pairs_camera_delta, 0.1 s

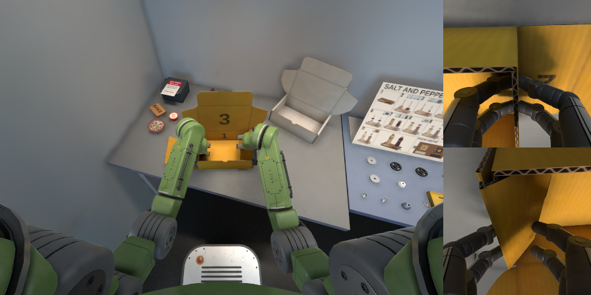R 118 -21 819, -6 3 100, -100 -1 -6, 37, tips 19 -26 147, 18 27 147, -18 26 147, -18 -26 147. L -101 20 844, 0 27 96, -100 -3 1, 0, tips 18 6 142, 18 -8 141, -18 -7 140, -18 7 140. Base. Head 0 57. Camera 736, 0 -55 -84

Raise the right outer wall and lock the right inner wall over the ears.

R: position x=+1 y=-2 z=+6 rotation rx=+9.1 ry=+1.9 rz=-0.6 grip=-3 thumb thumb_x=+0 thumb_y=+0 thumb_z=+0 index index_x=+0 index_y=-2 index_z=+0 middle middle_x=+0 middle_y=+0 middle_z=+0 ring ring_x=+0 ring_y=+0 ring_z=+0 | L: position x=-1 y=+12 z=+14 rotation rx=-0.4 ry=+0.0 rz=+0.0 thumb thumb_x=+0 thumb_y=-5 thumb_z=-1 index index_x=+0 index_y=+14 index_z=-6 middle middle_x=+0 middle_y=+12 middle_z=-6 ring ring_x=+0 ring_y=-12 ring_z=-5 | base forward=+0 left=+0 turn_left=+0.0
